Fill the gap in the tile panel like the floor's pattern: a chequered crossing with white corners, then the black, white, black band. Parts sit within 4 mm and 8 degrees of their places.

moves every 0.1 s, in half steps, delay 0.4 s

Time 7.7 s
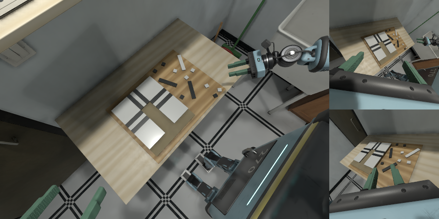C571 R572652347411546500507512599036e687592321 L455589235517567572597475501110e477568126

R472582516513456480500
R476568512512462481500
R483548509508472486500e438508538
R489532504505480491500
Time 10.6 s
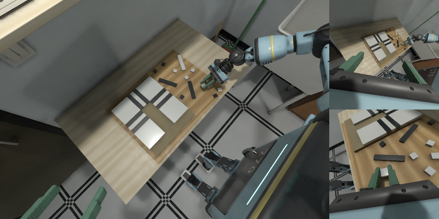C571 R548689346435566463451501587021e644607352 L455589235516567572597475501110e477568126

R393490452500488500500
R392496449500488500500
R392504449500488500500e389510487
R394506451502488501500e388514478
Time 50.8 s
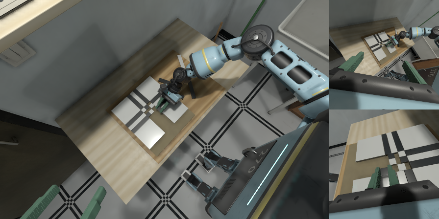C571 R492690312447564444427501569021e581606346 L455589235517567572597475501110e477568126

R485510483
R487514487
R495516496
R502518501
R502516504
R498508506
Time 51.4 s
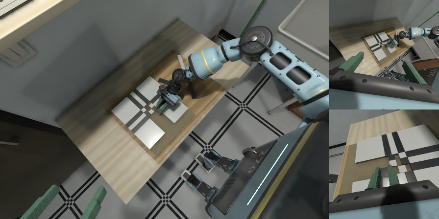C571 R491691310447564444427501569021e579607345 L455589235516567572597475501110e477568126

R495504506
R489502511
R485500516
R482500519
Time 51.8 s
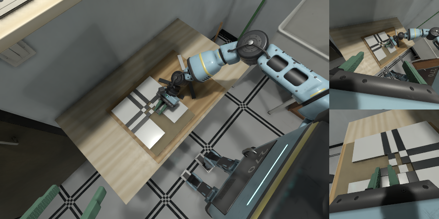C571 R490694310447564444427501569021e579610344 L455589235517567572597475501110e477568126

R484500518500500500500
R487500513
R492500507
R496500505
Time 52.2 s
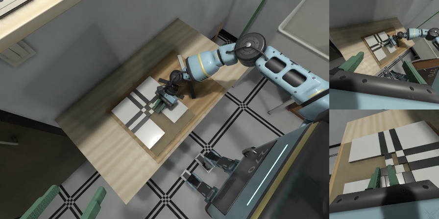C571 R487695313447564443427501569021e576612342 L455589235517567572597475501110e477568126

R499500502500500500510
R499500502500500500506
R500498500
R504484501
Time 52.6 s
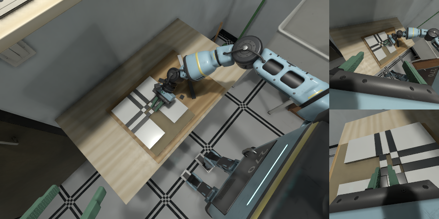C571 R485695315447564443427501568021e575613341 L455589235517567572597475501110e477568126

R509470507500506500509
R528468532500520500500
R553474556500536500500
R571476578500548500500
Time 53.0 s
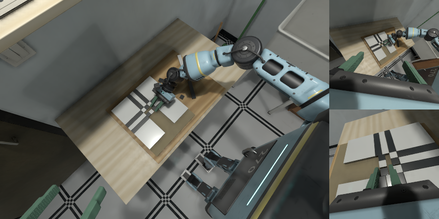C571 R485695315447563443427501569027e575613341 L455589235517567572597475501110e477568126

R579476587500552500500
R582482589501554498500
R582488587500556497500
R581494588498556499500
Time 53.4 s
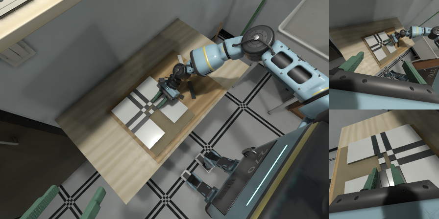C571 R493688324438564455442501581036e591604350 L455589235517567572597475501110e477568126

R582502589500556500500
R584510591500556500500e588512500
R582512589500556500500e582520495
R581516585501552498500e571522494
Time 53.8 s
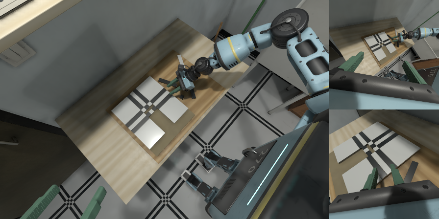C571 R508684341426565480474500597036e607599355 L455589235517567572597475501110e477568126

R574518578501548498500e556520493
R562520566498542499500
R550512556500534500500
R538512539500524500500
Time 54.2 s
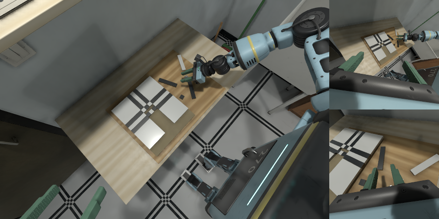C571 R526686361425565512516501599036e626600355 L455589235517567572597475501110e477568126

R524508524500516500500
R509504512500508500500
R502500504
hold
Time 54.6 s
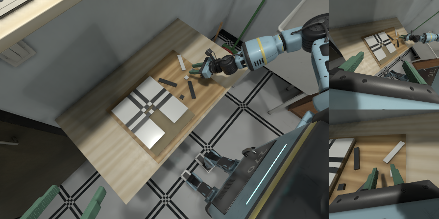C571 R540689375433565535546500589036e636604354 L455589235516567572597475501110e477568126

R500500500
hold
hold
R496514502
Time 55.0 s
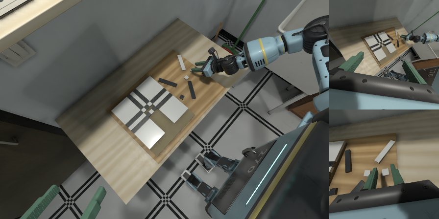C571 R543690379436565540553500585036e637605354 L455589235517567572597475501110e477568126

R492528504
R491536505
R491530505
R495520504
R497510500500500500478
hold
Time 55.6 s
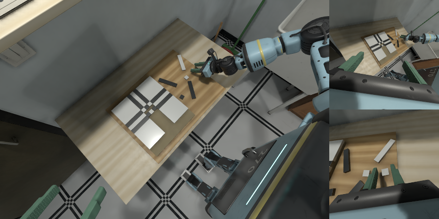C571 R542693379436565540552500585036e636607354 L455589235517567572597475501110e477568126

hold
hold
R500498500
R500484500500500500492
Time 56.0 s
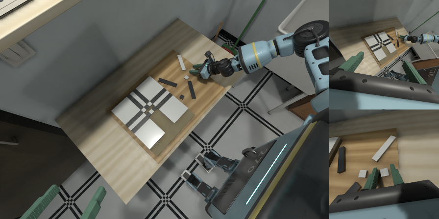C571 R541698380436565540552500585022e633610354 L455589235516567572597475501110e477568126

R496468495500498500500
R480460474500486500500
R461462449500472500500
R442468425500462500500
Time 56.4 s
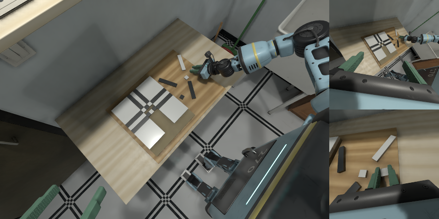C571 R541697380436565540552500585021e634609354 L455589235517567572597475501110e477568126

R433474410498454499500
R430478405498450499500
R428480404500450500500
R429488402500450500500
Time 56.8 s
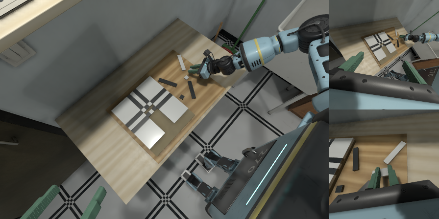C571 R535690372431565530540500592021e633605354 L456589235517567572597475501110e477568126

R429494402500450500500
R429498402499448502500
R429502402500448500500
R431508403500450500500
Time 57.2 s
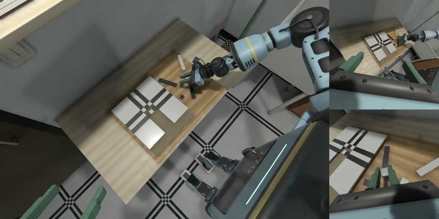C571 R520685352425566503505500600021e622599356 L455589235516567572597475501110e477568126

R432510404500452500500
R437514408500454500500
R441512419500458500500
R452512432499464502500
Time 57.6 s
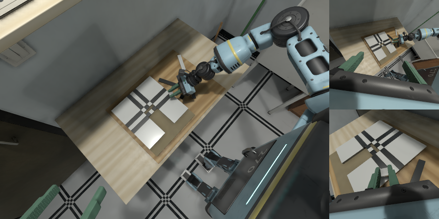C571 R503685328430565471462501593021e599598353 L455589235516567572597475501110e477568126

R462510445499470502500
R474508462500480500500
R483504476502488501500
R491502488
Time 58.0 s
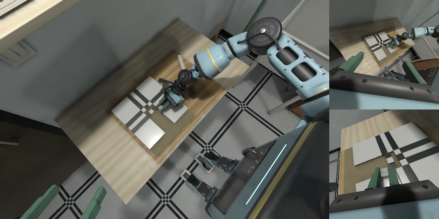C571 R491688310443565450435501576021e581602346 L455589235516567572597475501110e477568126

R496500495500498500500
R500500500
hold
hold
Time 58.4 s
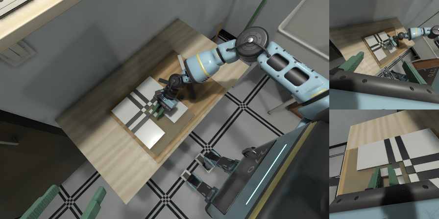C571 R487689304448565444427500569021e575605343 L455589235516567572597475501110e477568126

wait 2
R491506493
R482512484
R485516483
R493518492
